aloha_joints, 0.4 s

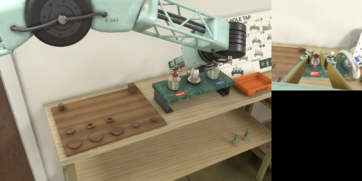R joints 3 76 37 54 75 72, 1136 209 187, 5 78 -63, 100 -6 -1, 33. Torso joints 212. Camera 588 -576 720, 35 74 -57, 91 -42 1
[0.049, 1.327, 0.651, 0.935, 1.311, 1.260, 0.18, 0.212]

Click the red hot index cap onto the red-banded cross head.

[0.052, 1.320, 0.664, 0.936, 1.307, 1.252, 0.19, 0.212]
